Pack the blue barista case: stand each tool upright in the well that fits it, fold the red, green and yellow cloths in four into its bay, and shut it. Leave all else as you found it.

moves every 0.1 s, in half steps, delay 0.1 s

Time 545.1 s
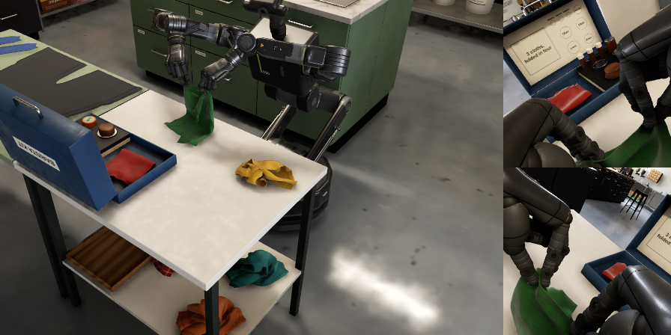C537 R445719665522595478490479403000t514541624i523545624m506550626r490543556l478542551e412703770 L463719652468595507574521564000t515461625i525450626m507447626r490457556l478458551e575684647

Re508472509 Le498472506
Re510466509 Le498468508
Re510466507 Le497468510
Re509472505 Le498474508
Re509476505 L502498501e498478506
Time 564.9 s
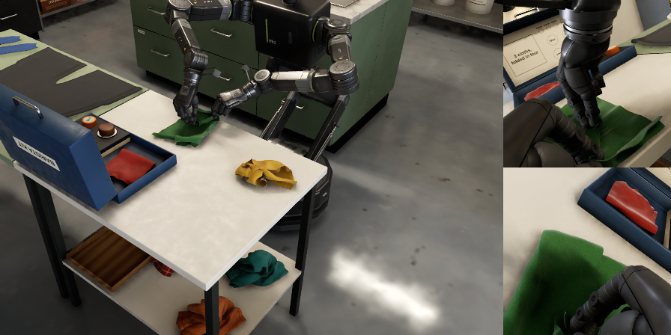C537 R450753652514599500449508414000t515538625i524550626m507551626r490540566l478539560e430684747 L472751663451587502574541554000t517460625i524449626m506449626r490457555l478458551e584699645

Rt500508499
Rt500509499
Rt500509497i499498499m499494497
Rt501517494i498494498m498490495r500501498l500501498
Rt502526490i497490495m498486492r500500497l501500497
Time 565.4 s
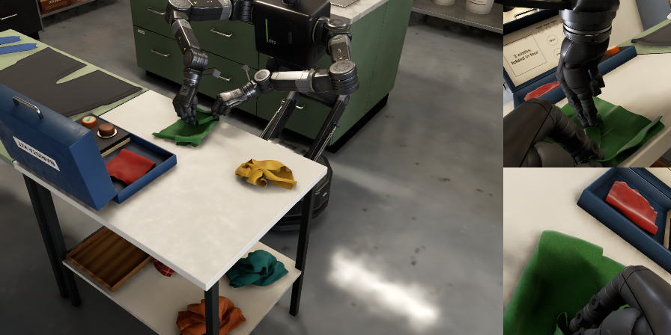C537 R450753652514599500449508414000t515539626i524548625m507551627r490540566l478539560e430684746 L472751663451587502574541554000t517460625i524449626m506449626r490457555l478458551e584699645

Rt503528489i496489495m498486492r500500497l501501497
Rr500500497l501501497
Rr500500497
Rr500500497l500500498
Rr500500497l500500498
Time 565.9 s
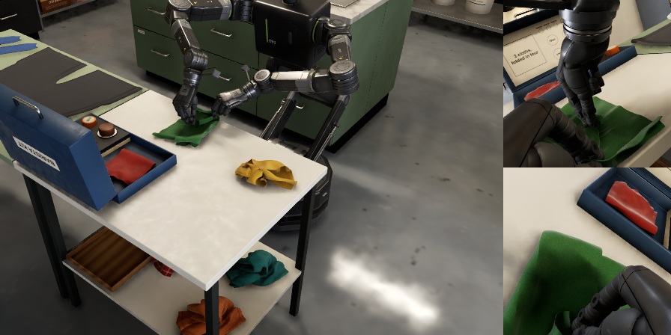C537 R450753652514599500449508414000t516543625i521550626m507549627r490540561l479540555e430684746 L472751663451587502574541554000t517460625i524449626m506449626r490457555l478458551e584699645

Rl500500498
Rr500501497l500501498
Rl500501498
R499496502498498501500
R499494504498494501500r499501499l500501499
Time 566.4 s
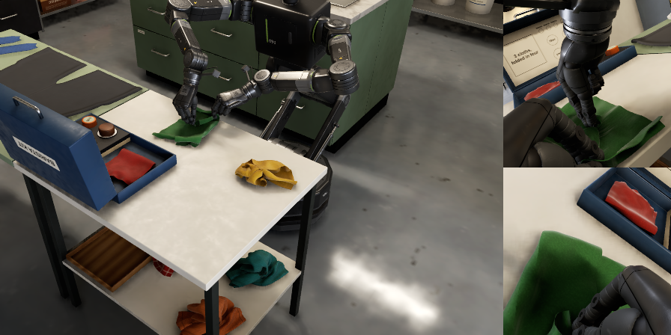C537 R450753652514599500449508414000t516542625i521550626m508549626r490541557l479541552e430684746 L472751663451587502574541554000t517460625i524449626m506449626r490457555l478458551e584699645

R498488506498490501500
R498482508496486501500r500501499
R497478510495484503500r500502499
R497478512495482503500
R497478512496482501500
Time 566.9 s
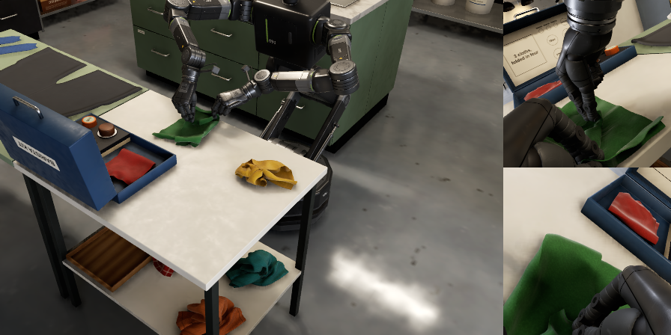C537 R449750653513599499457504410000t516542625i521550626m508549626r490542556l478542551e428683750 L472751663451587502574541554000t517460625i524449626m506449626r490457555l478458551e584699645

R495478511496482501500
R495480511496482501500
R497484510498486501500
R500490506498492501500
R501494502
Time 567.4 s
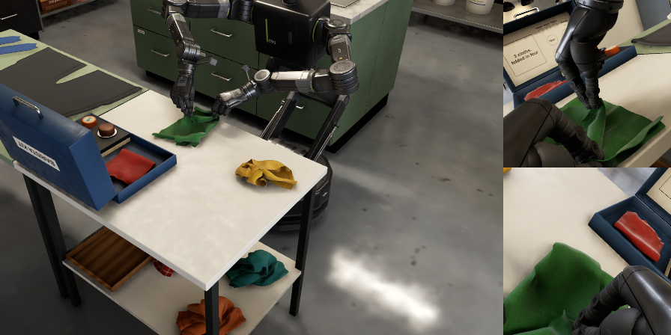C537 R448745655512599497471501404000t516542625i521550626m508549626r490543556l478542551e425683755 L472751663451587502574541554000t517460625i524449626m506449626r490457555l478458551e584699645

R501496502500498500500
hold
hold
R498498506500494500500
R497496510500486500500
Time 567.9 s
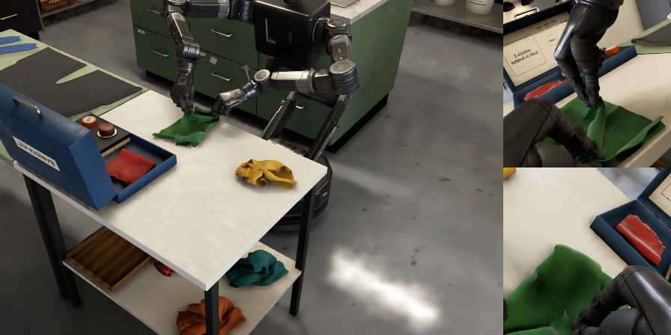C537 R448745656512599497473500404000t516542625i521550626m508549626r490543556l478542551e425683755 L472751663451587502574541554000t517460625i524449626m506449626r490457555l478458551e584699645

R496494515500476500500e491504516
R494492519498468499500e488510519
R492492521498464499500e488514521
R492492521500464500500
R494490521500462500500
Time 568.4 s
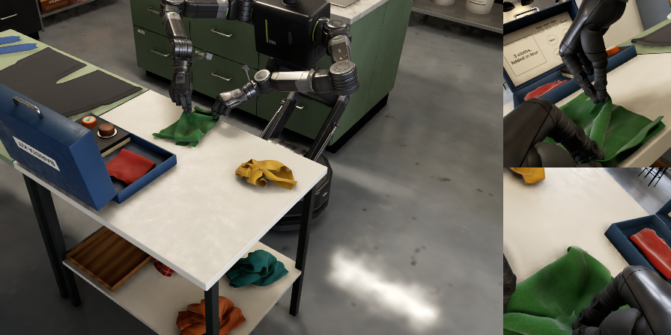C537 R447744659513599499494500400000t516542625i521550626m508549626r490543556l478542551e422685760 L472752663451587502574541554000t517460625i524449626m506449626r490457555l478458551e584699645

R496492522500464500500
R496494522500464500500
R496494522500464500500
R500500523500462500500
R503504524500464500500
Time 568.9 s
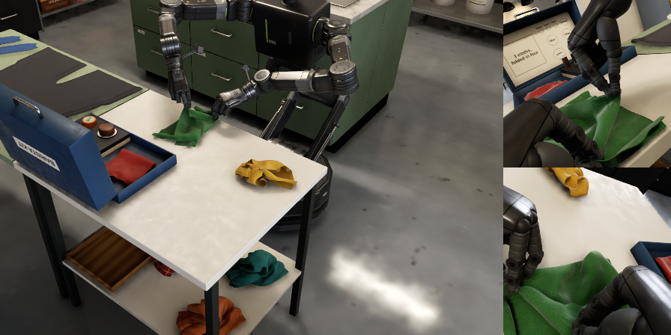C537 R445742664512599503526500403000t517542626i521551626m507548626r490543556l478542551e420690763 L472751663451587502574541554000t517460625i524449626m506449626r490457555l478458551e584699645

R506508523500464500500e501516496
R506508523500464500500
R506508523500464500500
R508508523502464499500
R508506523502464499500
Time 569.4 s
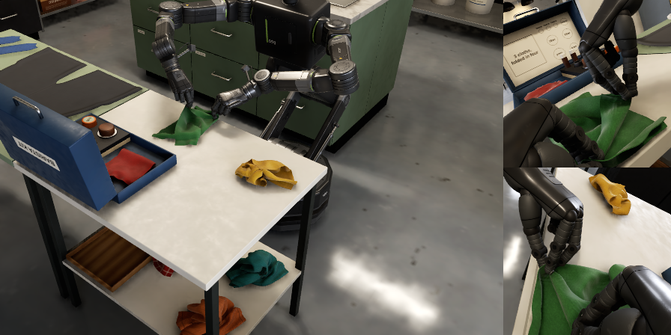C537 R446745670511599507555500417000t517542626i521551626m507547626r490543556l478542551e420695763 L472751663451587502574541554000t517460625i524449626m506449626r490457555l478458551e584699645

R508506523500464500500
R505506520500470500500
R502504513500478500500
R502500507
hold
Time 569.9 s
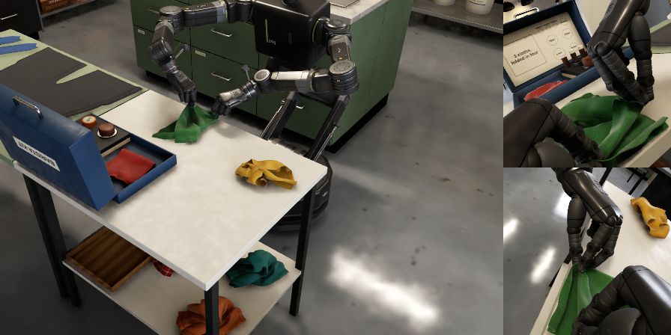C537 R447747675509599510576500435000t518542626i521551626m507547626r490543556l478542551e421698761 L472751663451587502574541554000t517460625i524449626m506449626r490457555l478458551e584699645

R501496502
hold
hold
R502506501500498500500
R502512499499498502500
R504516499497496503500e503502497
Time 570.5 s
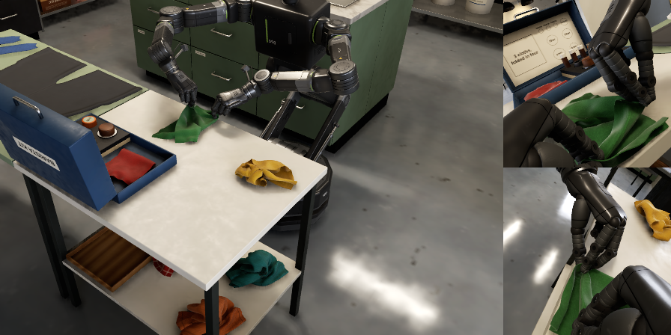C537 R447747675509599510577500436000t518542626i521551626m507547626r490543556l478542551e421699760 L472751663451587502574541554000t517460625i524449626m506449626r490457555l478458551e584699645

R504516499
R504516501498498501500
R504516501498498501500
R505510506
R509504511499498502500
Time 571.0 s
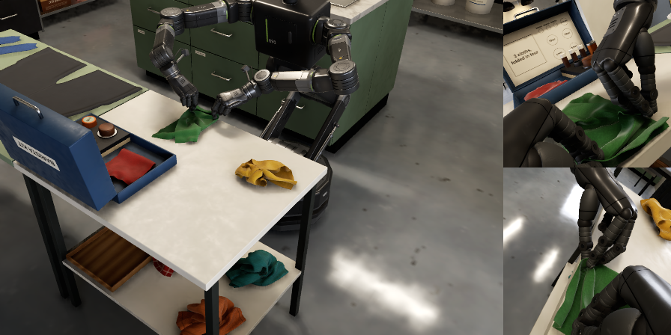C537 R448752675507599509579500438000t518542626i521551626m507547625r490543556l478542551e422700760 L472752663451587502574541554000t517460625i524449626m506449626r490457555l478458551e584699645

R512500516
R513498514
R508498509
hold
R501498502
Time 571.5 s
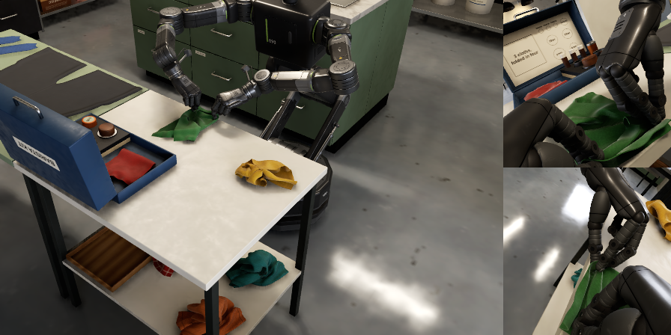C537 R450753677506599508579500439000t518542626i521551626m507547625r490543556l478542551e421701762 L472751663451587502574541554000t517460625i524449626m506449626r490457555l478458551e584699645

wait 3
Rt500522491i499487495m498492495r500499501
R499498502t499508496i502497498m499502498r500498503l500500502
Rt498492498i502510500m500513500r500499505l501497505
R499498504t498486499i502514500m500518500r500499506l501497507
R499496504i501513500m501516501r500499504
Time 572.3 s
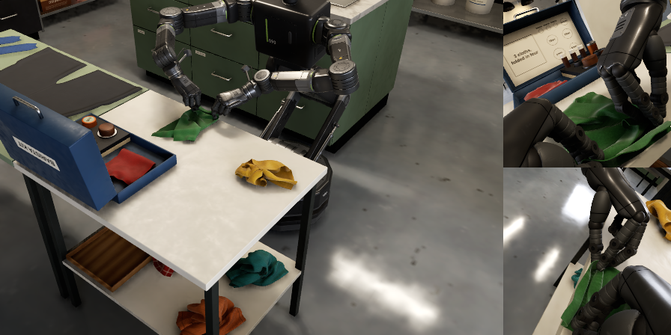C537 R449753678506599508579500439000t516539624i523554626m507554624r490542560l479540555e421701763 L472751663451587502574541554000t517460625i524449626m506449626r490457555l478458551e584699645

Ri501508500m499508501r500500502l500500504
R499492502t500498500r500500502l500500502
R499488502r500500502
R499484502r500500502
R501482504
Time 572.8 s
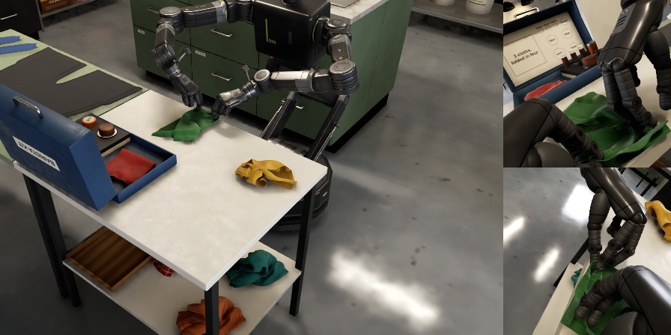C537 R449751678506599508579500439022t515528624i524565626m506566626r490541564l478539560e420700763 L472751663451587502574541554000t517460625i524449626m506449626r490457555l478458551e584699645

R501478504r500499501
R499474504r500499501
R499472502
R499472502
R499480502
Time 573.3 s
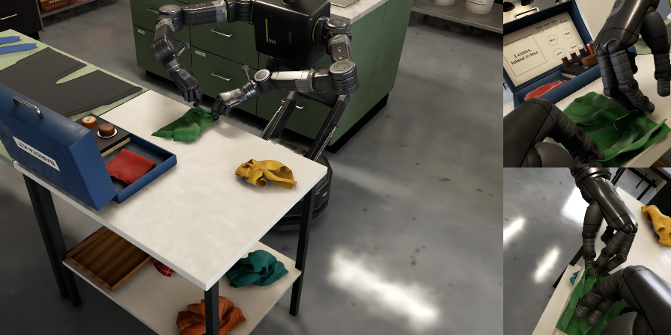C537 R448746678506599508579500439022t515528624i524565626m506566626r490540566l479539560e420698764 L472751663451587502574541554000t517460625i524449626m506449626r490457555l478458551e584699645

hold
hold
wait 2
R502496501499508498500t500497500i500503500m500502500e496494505
R502494501497516495500t500493500i500507500m500506500
R502488501496526493500
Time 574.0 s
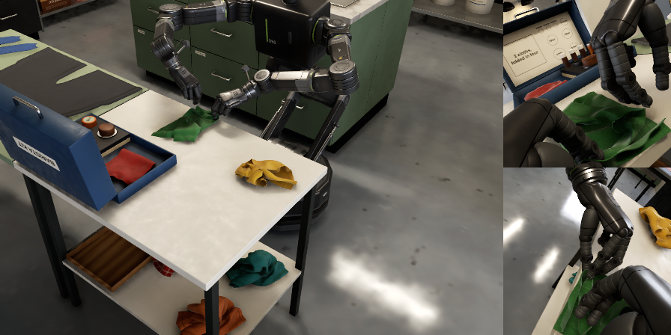C537 R448744678507599508578499437023t515528624i524566626m506566626r490540566l479539560e420697764 L472751663451587502574541554000t517460625i524449626m506449626r490457555l478458551e584699645

R502486501496534493500
R502486501496538493500
R502486499495538490500
R504486499495538490500
R502488501495538490500e492488533
